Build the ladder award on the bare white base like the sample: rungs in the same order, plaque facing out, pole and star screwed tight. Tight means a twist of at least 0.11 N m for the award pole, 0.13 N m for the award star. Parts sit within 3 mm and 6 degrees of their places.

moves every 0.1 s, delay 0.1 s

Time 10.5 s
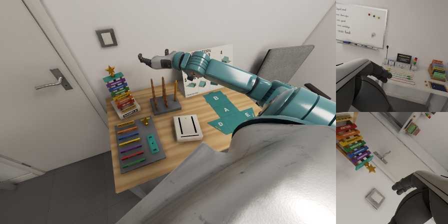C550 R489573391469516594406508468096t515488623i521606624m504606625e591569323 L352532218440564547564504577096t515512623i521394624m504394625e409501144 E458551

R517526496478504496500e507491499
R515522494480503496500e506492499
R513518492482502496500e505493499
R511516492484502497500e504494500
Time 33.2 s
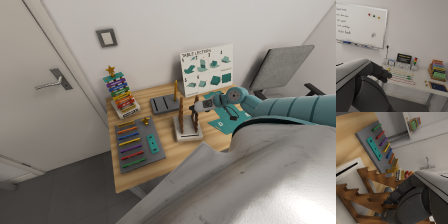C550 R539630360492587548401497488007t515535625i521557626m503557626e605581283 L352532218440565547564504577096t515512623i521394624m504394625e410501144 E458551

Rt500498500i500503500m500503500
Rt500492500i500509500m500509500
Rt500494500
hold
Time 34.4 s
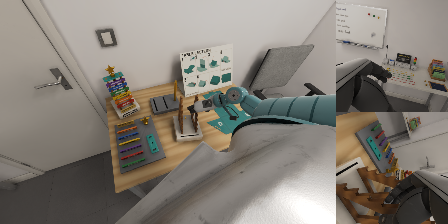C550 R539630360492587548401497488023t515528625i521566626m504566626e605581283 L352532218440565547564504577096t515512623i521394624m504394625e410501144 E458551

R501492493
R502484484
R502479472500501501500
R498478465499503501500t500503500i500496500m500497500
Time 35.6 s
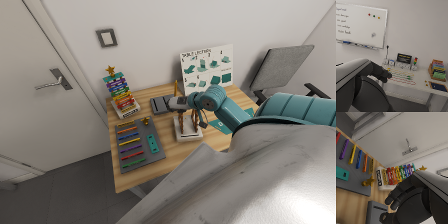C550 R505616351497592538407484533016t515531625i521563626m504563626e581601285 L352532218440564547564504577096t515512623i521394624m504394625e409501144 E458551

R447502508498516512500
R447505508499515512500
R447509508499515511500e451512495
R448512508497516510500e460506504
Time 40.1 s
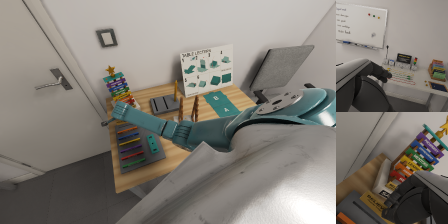C550 R443645358493599507467491594000t515539624i521553625m504554625e524602304 L352532218440565547564504577096t515512623i521394624m504394625e410501144 E458551

R527489475512502512500
R533489473513502512500
R539488472512503511500
R545489475509503507500
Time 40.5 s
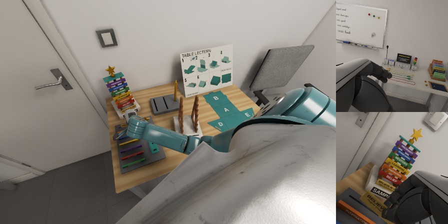C550 R456640347477594525474469591000t515539624i521553625m504554625e545609292 L352532218440565547564504577096t515512623i521394624m504394625e409501144 E458551

R549489480506504502500e549501481
R551490484504505497500e544497487
R551491486502505495500
R551491487501505494500
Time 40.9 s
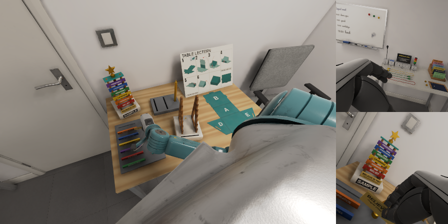C550 R478635339479592532479463591000t515539624i521553625m504554625e564608285 L352532218440565547564504577096t515512623i521394624m504394625e409501144 E458551

R552491487500505493500
R553492488500505493500e540484490
R553494489501505493500e542481491
R553499491501505494500
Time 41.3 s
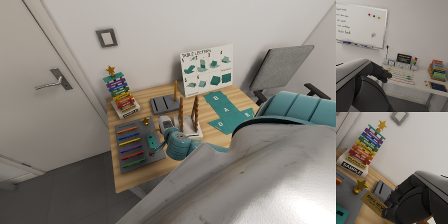C550 R500631334490593534482465592000t515539624i521553625m504554625e582602280 L352532218440564547564504577096t515512623i521394624m504394625e409501144 E458551

R552506494500505494500
R551513499500504495500
R549519502500504496500e534470496
R544522504500504496500e526474498
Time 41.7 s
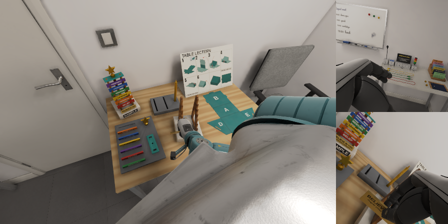C550 R522636333498594534485466593000t515539624i521553625m504554625e598590277 L352532218440565547564504577096t515512623i521394624m504394625e409501144 E458551

R537523506501504497500e517482499
R522520506
R508516506500501499500
R501509505
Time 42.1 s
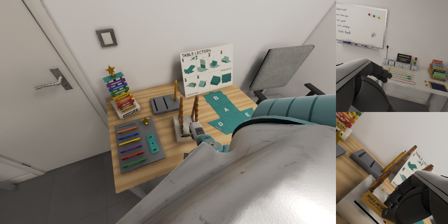C550 R533645335502594535488466593000t515539624i521553625m504554625e603585277 L352532218440565547564504577096t515512623i521394624m504394625e409501144 E458551

R500505502
hold
hold
hold
R499501501502499500500
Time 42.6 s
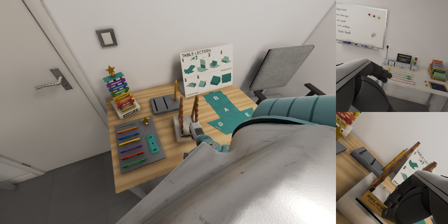C550 R533646336503594535488466593000t515539624i521553625m504554625e602586277 L352532218440565547564504577096t515512623i521394624m504394625e410501144 E458551

R499502501503499499500
R500502501
R500503500501500500500
R500503500
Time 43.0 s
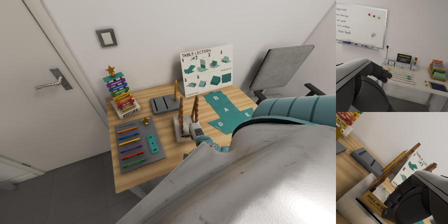C550 R533647336503593537487463592000t515539624i521553625m504554625e602586276 L352532218440565547564504577096t515512623i521394624m504394625e410501144 E458551

R499503499
hold
R499501498
R499501499498500500500
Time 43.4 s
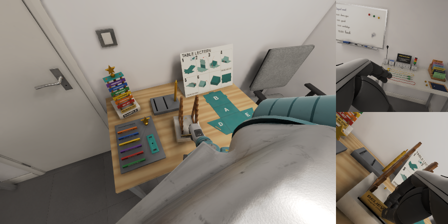C550 R533648336503593538487463592000t515539624i521553625m504554625e601587275 L352532218440565547564504577096t515512623i521394624m504394625e410501144 E458551

R499501500495500500500
R498500503491500499500
R497499505486501498500
R498499507484501498500
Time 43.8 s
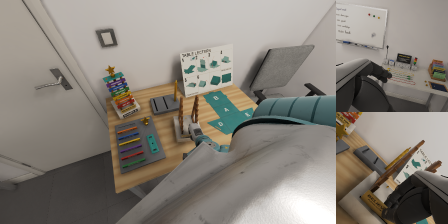C550 R532648336504596528487472595000t515539624i521553625m504554625e601587280 L352532218440565547564504577096t515512623i521394624m504394625e409501144 E458551

R498500507484501500500
R499501506486501501500
R500502505489501501500
R501503503494500502500
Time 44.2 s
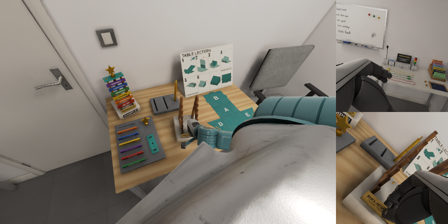C550 R532648338504600507488494599000t515539624i521553625m504554625e601585288 L352532218440565547564504577096t515512623i521394624m504394625e409501144 E458551

R502505502498500503500
R502506501499500503500
R501505500500500502500e502497501
R501503500
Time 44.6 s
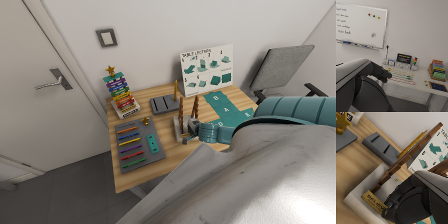C550 R532650339500600503489497599000t515539624i521553625m504554625e602583289 L352532218440565547564504577096t515512623i521394624m504394625e409501144 E458551

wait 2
R500500500
Rt500507498i500495498m500498499
Rt500502500i500498500m500499500
Rt500499500i500501500m500501500
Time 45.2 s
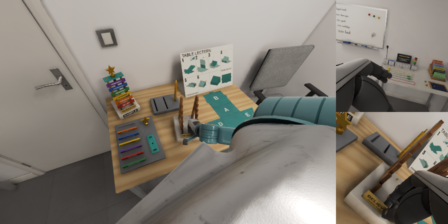C550 R532651339500600504488497599001t515538624i521554626m504554625e602583289 L352532218440565547564504577096t515512623i521394624m504394625e409501144 E458551

Rt500499500i500501500m500501500
Rt500498500i500502500m500502500
Rt500498500i500503500m500503500
Rt500494500i500507500m500506500
Rt500495500m500506500
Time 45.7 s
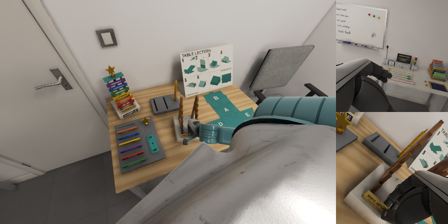C550 R532651339500600503488497599006t515536624i521557626m504557625e602583289 L352532218440565547564504577096t515512623i521394624m504394625e409501144 E458551

hold
Ri500502500
Rm500501500
Rt500499500
hold
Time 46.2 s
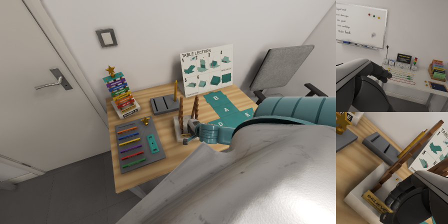C550 R532651339500600503488497599016t515531624i521563626m504563625e602583289 L352532218440565547564504577096t515512623i521394624m504394625e409501144 E458551

hold
R500493500
R500485499
R500479492
R498477484501500500500t500498500i500502500m500502500
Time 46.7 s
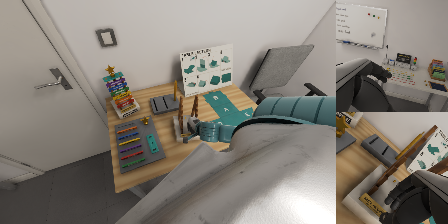C550 R532646337500600503488497599017t515531624i521563626m504563625e604581289 L352532218440565547564504577096t515512623i521394624m504394625e409501144 E458551

R485480479505498503500
R469486476509497506500t500499500e489519480
R457492477512496508500e479529476
R451497480512496509500e472532475
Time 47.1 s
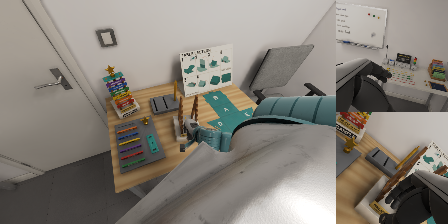C550 R521639328493599515485484598020t515529624i521564626m504564625e600588281 L352532218440565547564504577096t515512623i521394624m504394625e409501144 E458551

R449501482511495509500e468531478
R448505484509495508500e466528483
R449509486505495506500
R449512487502494505500
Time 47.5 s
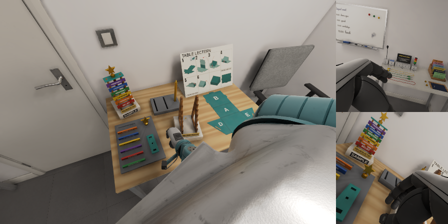C550 R498641322481594527481470593020t515529624i521565626m504565625e585601273 L352532218440564547564504577096t515512623i521394624m504394625e409501144 E458551

R450515488500494503500
R450517490499495500500
R450517491496496496500e451518502
R450517491494496493500e448514512
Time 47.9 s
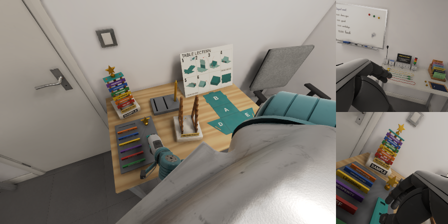C550 R476648318479595524475471592020t515529624i521565626m504565625e566609272 L352532218440565547564504577096t515512623i521394624m504394625e409501144 E458551

R453516492493496491500e447509523
R458514493493497489500e449504526
R468510495494498490500e457501517
R479507497495499492500e469499507
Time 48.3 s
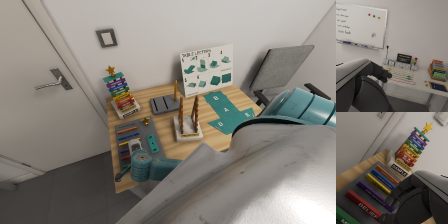C550 R459654314492599514468484593020t515529624i521565626m504565625e544612281 L352532218440565547564504577096t515512623i521394624m504394625e410501144 E458551

R490504498
R497501499
hold
hold
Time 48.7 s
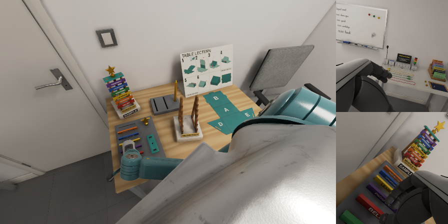C550 R456655314496599512467488593020t515529624i521565626m504565625e540611281 L352532218440565547564504577096t515512623i521394624m504394625e409501144 E458551

hold
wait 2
R501500501
hold
hold
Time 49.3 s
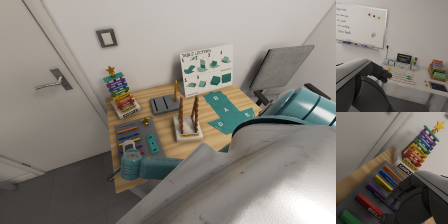C550 R457655314496599512467488594020t515529624i521565626m504565625e541611281 L352532218440565547564504577096t515512623i521394624m504394625e409501144 E458551

hold
R499506500496500498500t501502500i500498500m500499500
R499512501492500497500t501506499i500495499m500498499
R498513502491500497500t500502500i500498500m500499500e494499507
R499510502493500498500t500505499i500497499m500498500e495499510
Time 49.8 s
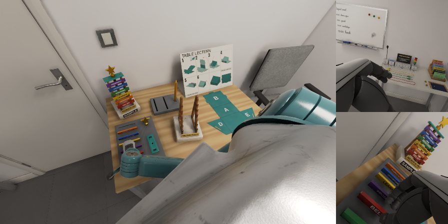C550 R456658314499600504467495594015t515533624i521561625m504563625e539611283 L352532218440565547564504577096t515512623i521394624m504394625e409501144 E458551

R500506501496500498500t500498500i500501500m500499500e498499507
hold
Rt500497501
Rt500501500i500499500m500498500
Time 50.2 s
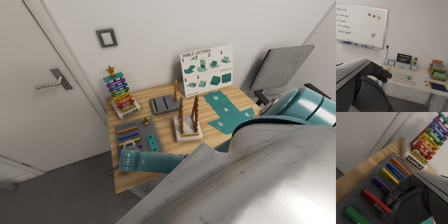C550 R456660314501600499467501594015t515532624i521562625m504562625e538611284 L352532218440565547564504577096t515512623i521394624m504394625e409501144 E458551

Rt500504500i500496500m500496500
Rt500505500
Ri500496500m500496500
Rt500504500i500496500m500496500
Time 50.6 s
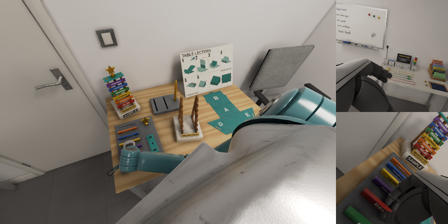C550 R456660314501600499467501594008t515535624i521558625m504558625e538611284 L352532218440565547564504577096t515512623i521394624m504394625e409501144 E458551

Rt500504500i500496500m500496500
Rt500499500m500501500
Rt500504498i500498499m500500499
Rt501508497i500496498m500498499
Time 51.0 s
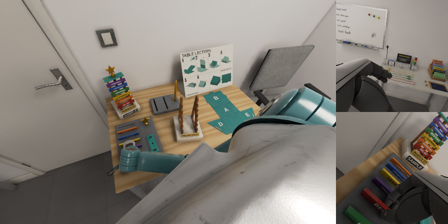C550 R456660314501600499467501594006t515535625i521556626m504557625e538611284 L352532218440565547564504577096t515512623i521394624m504394625e409501144 E458551

Rt501512497i499495498m500497499
Rt501510497
Ri499494498m500496499
hold
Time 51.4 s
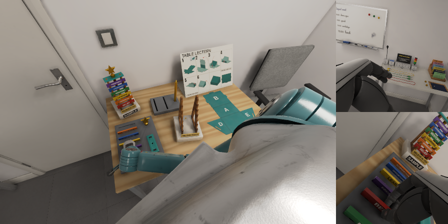C550 R456660314501600499467501594004t515538624i521556625m504557625e538611284 L352532218440565547564504577096t515512623i521394624m504394625e409501144 E458551

hold
R500491500
R501483500500500501500e503499508
R506479501502500503500e510498514
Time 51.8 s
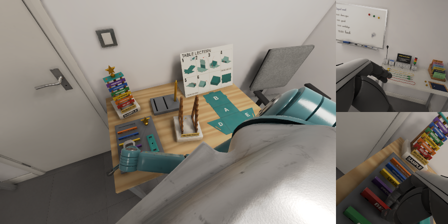C550 R456658314500600499467501594004t515537624i521556625m504556625e538611286 L352532218440565547564504577096t515512623i521394624m504394625e409501144 E458551

R513481503504501505500e519499511
R522484504507502508500e532501499
R531487505509503511500e545500491
R539487507511504513500
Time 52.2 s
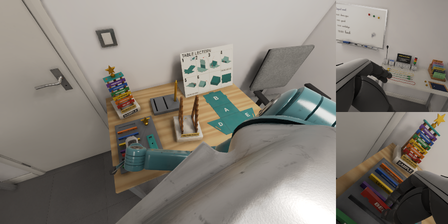C550 R463650315491599507469490594003t515537624i521556625m504556625e552610286 L352532218440565547564504577096t515512623i521394624m504394625e410501144 E458551

R543487508512504512500
R547487508511504509500
R550488509508504505500
R551490509506505500500e545480504
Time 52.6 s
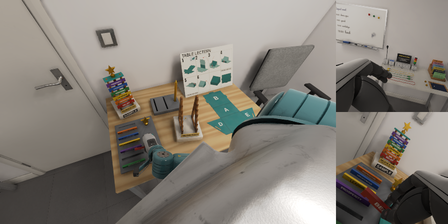C550 R481644319477594523477471593003t515537624i521556625m504556625e575605284 L352532218440565547564504577096t515512623i521394624m504394625e409501144 E458551

R551491509504505496500
R551492510503505494500
R550492511502506494500
R550493512500506494500e533470511
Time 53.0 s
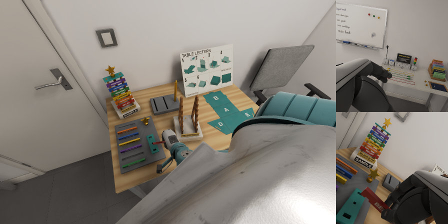C550 R504640323483594530482467593003t515537624i521556625m504556625e591594287 L352532218440565547564504577096t515512623i521394624m504394625e409501144 E458551

R550494514499506494500e531466516
R549496518497506494500t500509498m501496498e528463520
R544498522495506495500e523461524
R531502528491504495500
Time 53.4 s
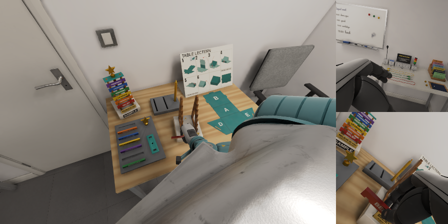C550 R525638330494596528487472595004t515537624i521556625m504556625e604578295 L352532218440565547564504577096t515512623i521394624m504394625e409501144 E458551

R517506533488503496500
R506507529489502497500
R500505520493501499500
R499503510496500499500
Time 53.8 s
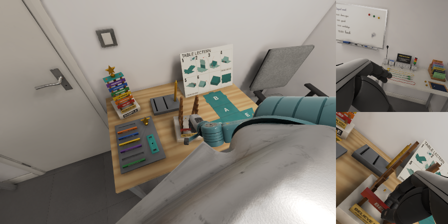C550 R532641341499599513490487599004t515537625i521556625m505556625e604571305 L352532218440565547564504577096t515512623i521394624m504394625e409501144 E458551

R499501504
R500501502499500500500
hold
hold
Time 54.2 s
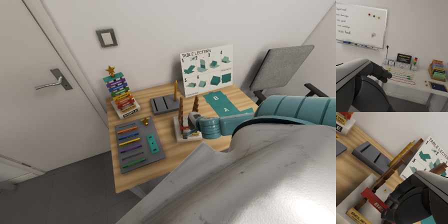C550 R532641343499599510490490599004t515537625i521556625m505556625e604570306 L352532218440565547564504577096t515512623i521394624m504394625e409501144 E458551

hold
hold
R499501502498498499500
R499503504496497498500
R499504505494498498500
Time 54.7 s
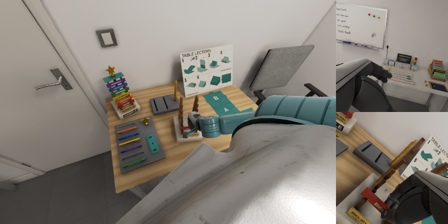C550 R532642344500600507488493599004t515537625i521556625m505556625e603570308 L352532218440565547564504577096t515512623i521394624m504394625e409501144 E458551

R499504504494499499500
R499504503
R500504501499500500500
R500505500499500500500
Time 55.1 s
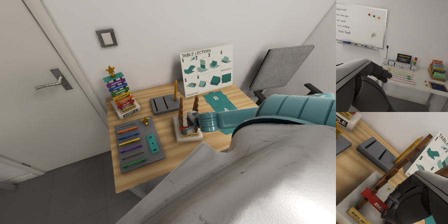C550 R531644345501600502487498599004t515537625i521556625m505556625e602570309 L352532218440565547564504577096t515512623i521394624m504394625e409501144 E458551

R500505500
R500505500
R501504499
hold
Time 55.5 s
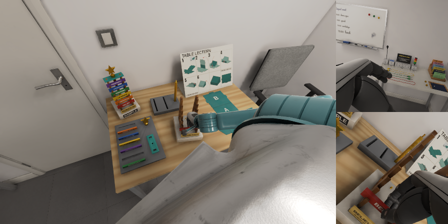C550 R531646345501600501487499599003t515537625i521556625m505556625e602571309 L352532218440565547564504577096t515512623i521394624m504394625e409501144 E458551

R500501500
R500501500
hold
Rt500507497i500496498m500497498
Rt500502499i500499499m500499499
Rt500499500i500501500m500501500
Rt500499500i500501500m500501500
Rt500498500i500502500m500502500
Rt500497500i500502500m500503500
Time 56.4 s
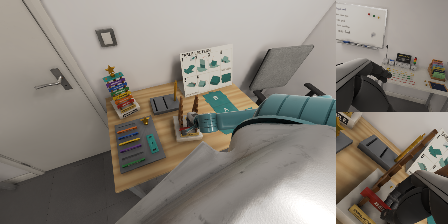C550 R532646345501600501487499599007t515536624i521558625m505558625e602571309 L352532218440565547564504577096t515512623i521394624m504394625e409501144 E458551

Rt500494500i500505500m500506500
Rt500494500i500505500
Rt500496500i500504500m500504500
hold
